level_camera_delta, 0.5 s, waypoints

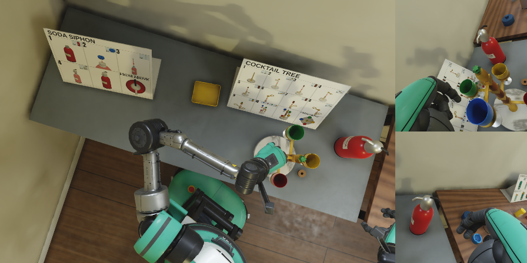R 557 962 -215, -8 98 16, 89 0 46, 58, tips 15 11 124, 24 83 125, 6 84 125, -10 40 66, -21 39 59. L 230 979 -35, 0 100 2, -89 0 -46, 48, tips 15 -4 124, 15 -89 126, 6 -44 74, -10 -40 65, -22 -40 58. Base. Camera 1414, 1 100 6, 100 -1 0

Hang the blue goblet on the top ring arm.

R499500500500500500501t500500500i500500500m500500500r500500500l499500500 L434472472500500500501t500500500i500500500m500500500r500499500l500501501 B500500500
